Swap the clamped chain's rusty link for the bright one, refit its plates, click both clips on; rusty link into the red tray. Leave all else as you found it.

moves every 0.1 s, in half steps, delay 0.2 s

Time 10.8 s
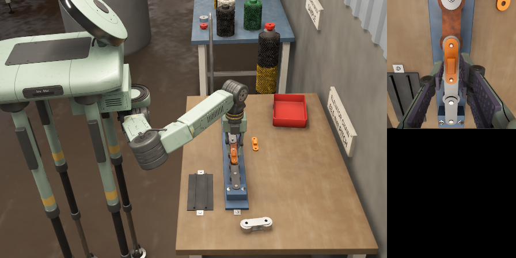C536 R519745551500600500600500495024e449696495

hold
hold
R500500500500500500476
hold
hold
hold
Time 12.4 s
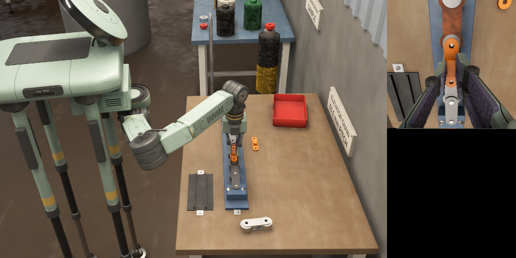C536 R519741551500600500600500495013e450694495

R569492499
R590514496
R588542496
R571568497
R543576499
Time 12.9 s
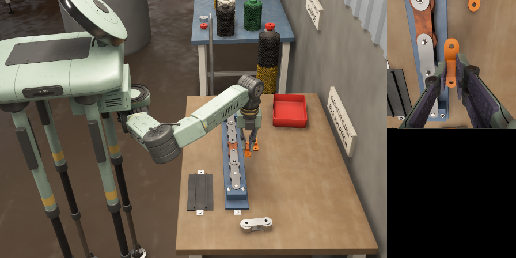C536 R536741551499600501600501495013e463694500

R520568499
R506552499
R502538500
R500522500
hold
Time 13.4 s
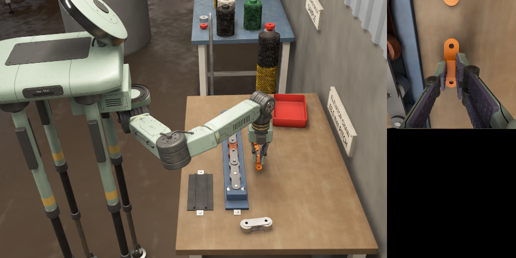C536 R542757551500600500600500495013e468701500

hold
hold
R500500500500500500526
hold
hold
hold
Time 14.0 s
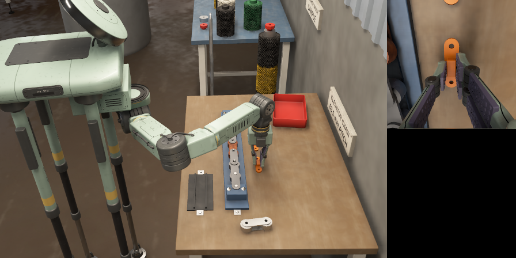C536 R542758551500600500600500495019e468702500

hold
hold
R500492500
R500476500
R490454500
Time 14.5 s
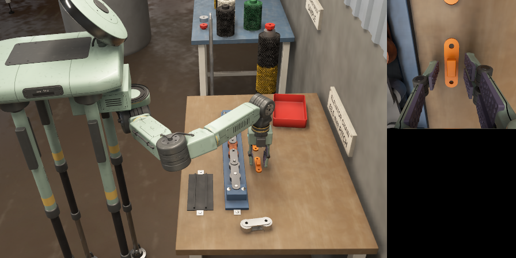C536 R542758551500600500600500495039e468702500

R474432500
R445432501
R415450502
R402484502
R415514502
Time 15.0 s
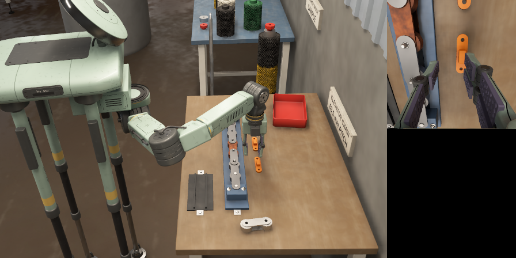C536 R532743551500600500600500495039e459695498

R443532503
R475534502
R492526501
R500514502
R500504500
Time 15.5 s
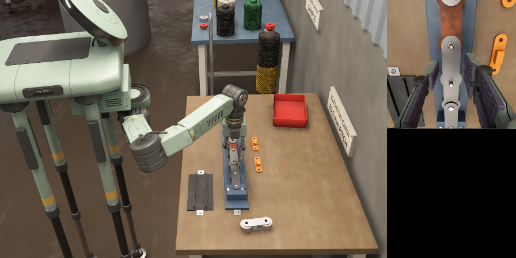C536 R519749551500600500600500495039e450697494

hold
hold
hold
R500500500500500500461
hold
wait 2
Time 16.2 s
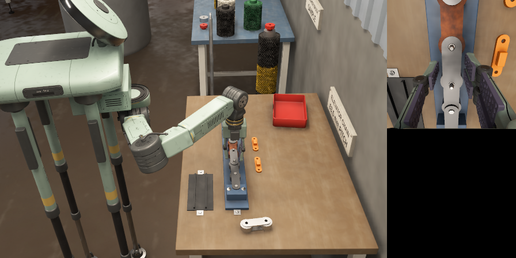C536 R519749551500600500600500495036e450698494

hold
hold
hold
hold
R500498500
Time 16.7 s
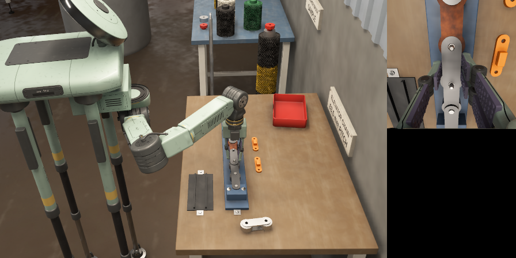C536 R519749551500600500600500495028e450698494

R500488500
R498478502
R487468508
R469466513
R439482526
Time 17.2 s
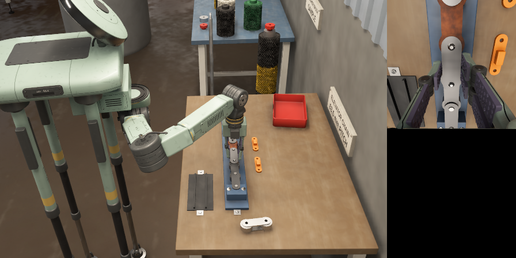C536 R519746552500600500600500495027e449696495

R417504537
R412534540
R424556532e463514490
R452566521
R478560511
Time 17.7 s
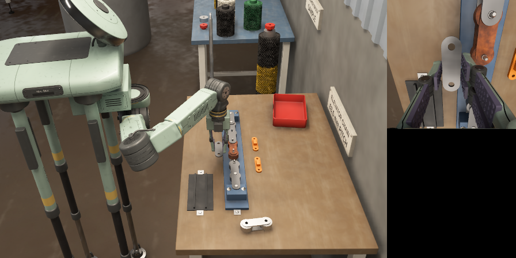C536 R501747559501600500600499495027e440696493

R493546505
R498530502
R500514500
R500504500
hold
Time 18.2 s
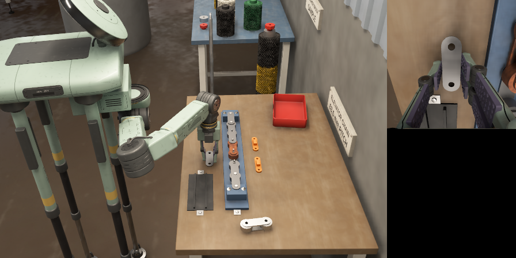C536 R497760561500600500600500495027e439700492

hold
R500502500500500500511
hold
hold
hold
hold
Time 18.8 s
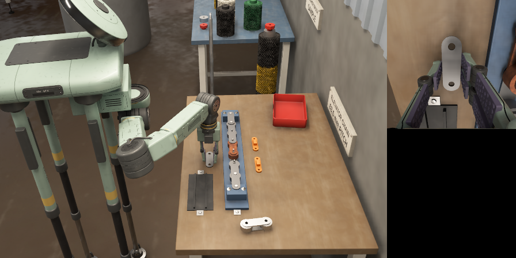C536 R497760561500600500600500495034e439700492

hold
R500494500
R500480500
R507458505
R518436515
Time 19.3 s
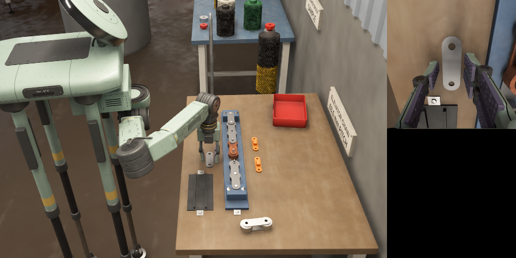C536 R497759561500600500600500495038e439699492

R537430532
R558442552
R576462567
R583482574
R572502567e606510544
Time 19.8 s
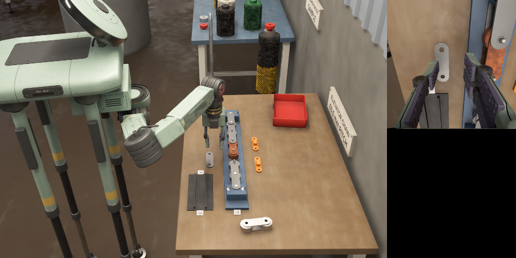C536 R506744569500600500600500495039e455689499

R556520552e586532530
R537534532
R518534515
R504524503
hold
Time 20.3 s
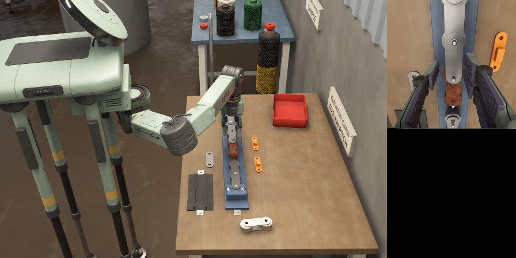C536 R521747583499600500600501495039e474692506

hold
hold
R500500500500500500461
hold
hold
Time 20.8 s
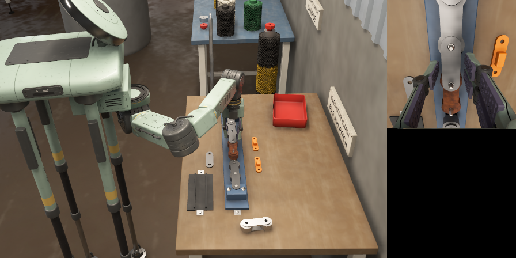C536 R521749583500600500600500495038e473693506

hold
R500500500
hold
hold
hold
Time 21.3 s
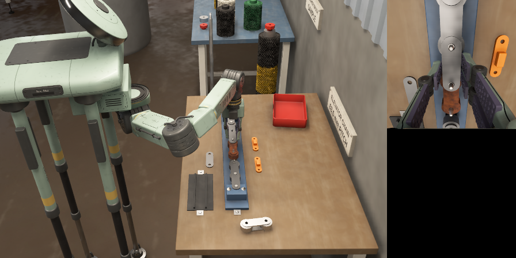C536 R521749583500600500600500495028e474693506

hold
R500490500
R498478502
R485468504
R468466509
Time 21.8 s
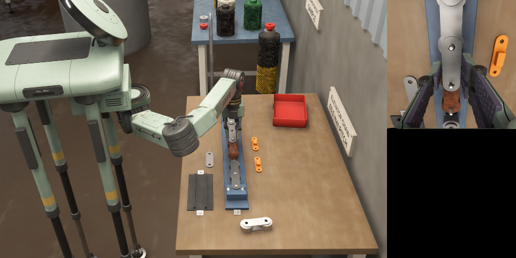C536 R521747583500600500600500495027e473692506

R438480518
R417502527
R412534528
R423558524
R453566517
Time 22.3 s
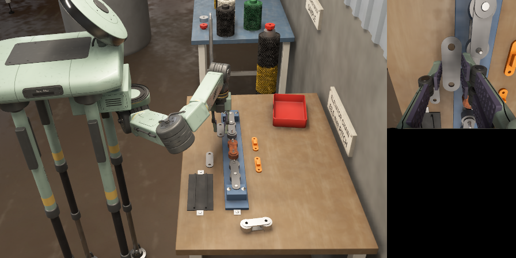C536 R505746588501600500600499495027e469689505

R481560507
R493546503
R498530500
R500512500
R500504500
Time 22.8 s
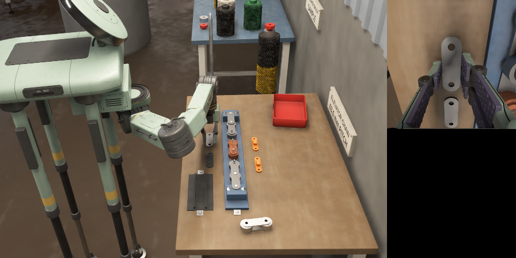C536 R498759590500600500600500495027e471693504

hold
hold
R500500500
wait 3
R500500500500500500522
hold
hold
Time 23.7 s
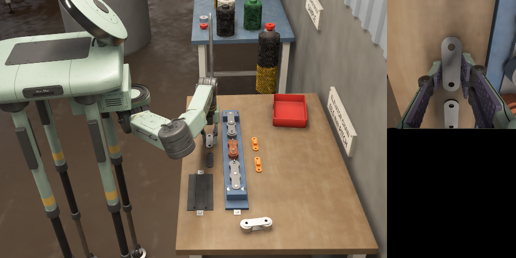C536 R498760590500600500600500495028e470693504

hold
hold
hold
R500496500
R500484500
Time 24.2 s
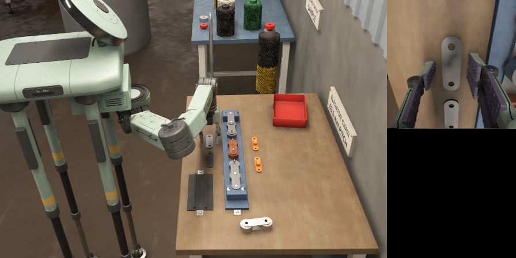C536 R498760590500600500600500495050e470693504

R503466494
R512444486
R527434472
R546438453
R561454435
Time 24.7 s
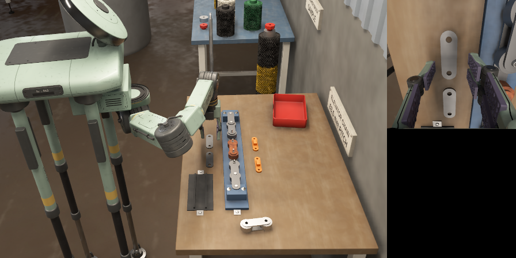C536 R501749587500600500600500495050e467690503

R571474426
R569494428
R561514435
R544534453
R522550477
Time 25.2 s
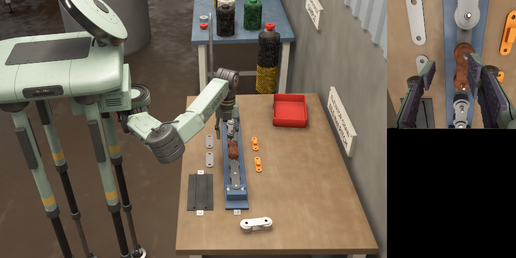C536 R517744570499600501600501495050e462695499

R505556495
R500546502
R500530500
hold
hold
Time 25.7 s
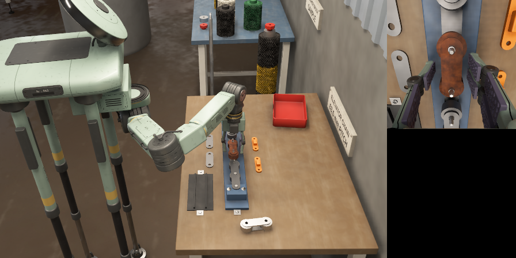C536 R520755567500600500600500495050e462700498

hold
R500500502500500500460
R500500500500500500460
R500500500500500500460
R500500500500500500460
R500500500500500500464
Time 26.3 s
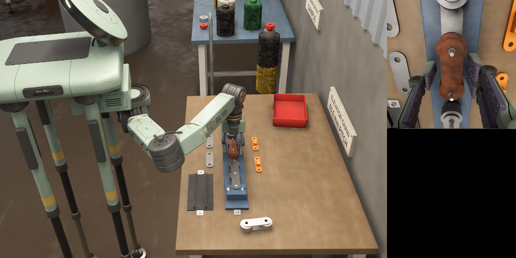C536 R520755567500600500600500495035e462700498

hold
hold
hold
R498496500
R498486500
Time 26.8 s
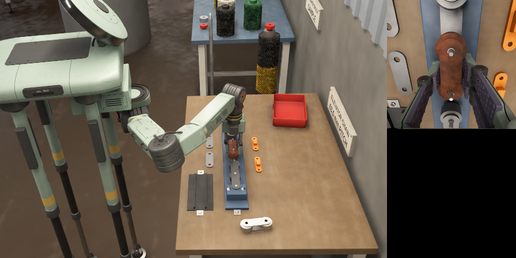C536 R520755567500600500600500495029e462700498

R498470500
R500450500
R503438505
R516438515
R533452532500502500500
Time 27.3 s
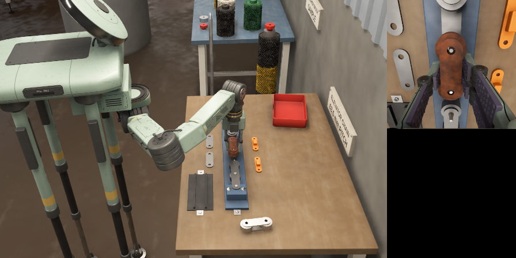C536 R520749567500600500600500495029e462697499

R556474554
R572490568500502500500
R580496578500504498500
R582498578
R581498576500504498500
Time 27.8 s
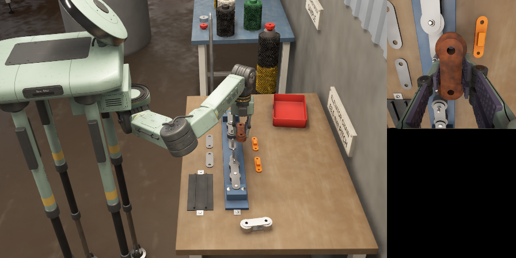C536 R533741579499600500600501493029e480691511

R581498576
R581496576500504498500
R581496576
R581496576501502496500
R581498576501502496500
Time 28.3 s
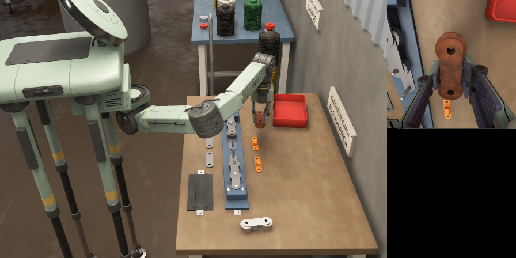C536 R554741599499600500599501490029e499691532

R583498576500504498500
R581498574500504498500
R579498576500504498500
R576500571
R565506561498502498500
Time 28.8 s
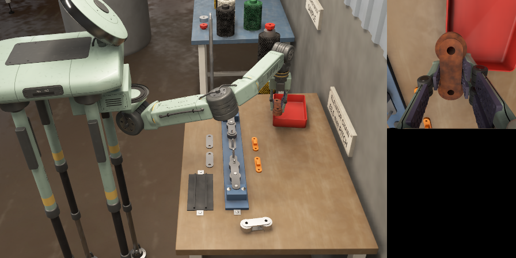C536 R575741619499600500599501487029e512694560

R549510545499504496500
R530514527
R515514509500502498500
R506508501
hold
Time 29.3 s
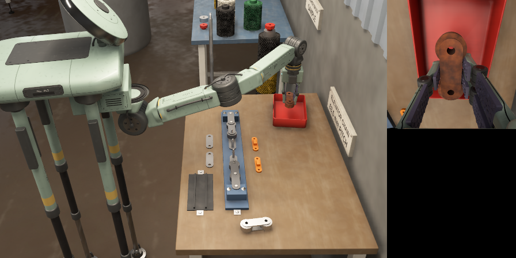C536 R587744631500600500599500485029e515698580

hold
hold
hold
R500514500
R500532500
R500550500
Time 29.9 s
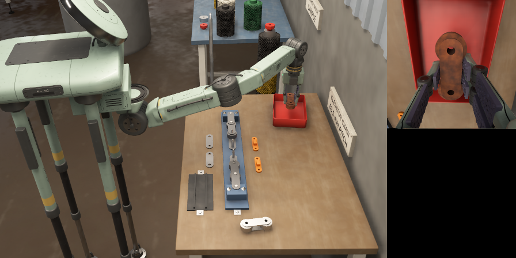C536 R588746631500600500599500485029e515698579

R500556500
R500546500
R498532498
R500512500
hold
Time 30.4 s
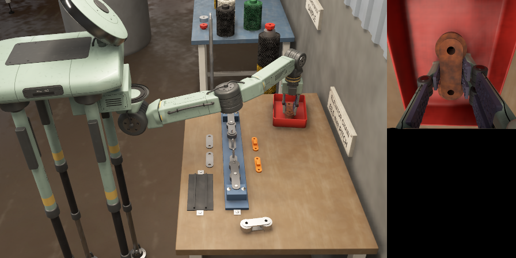C536 R588758631500600500599500485029e516704577

hold
R498502500500498500520
hold
hold
hold
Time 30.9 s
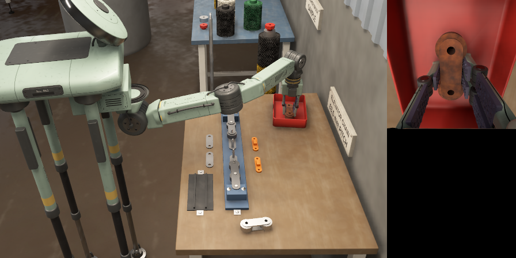C536 R588759631500600500599500485033e516704576

hold
hold
R500492500
R502476500
R500454500
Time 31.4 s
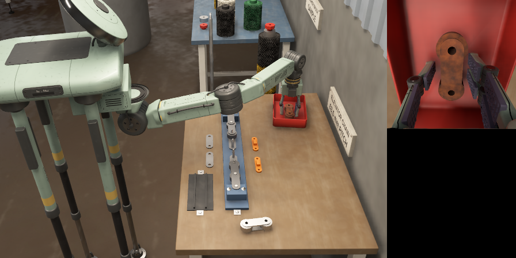C536 R588758631500600500599500485049e516704576

R500432500
R493430481500504500500
R480446446500510500500
R470470412500516500500
R463486395500520500500
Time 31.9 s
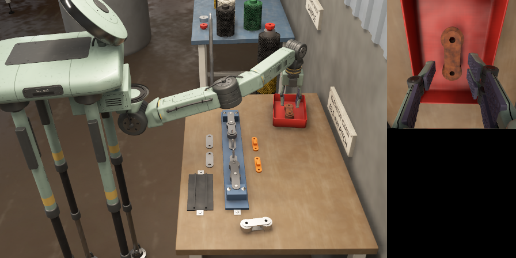C536 R586744627500600500598500482049e515697573

R459498390500524502500
R459500390500526502500
R460502388500526502500
R458500388502526502500
R458502388502526502500
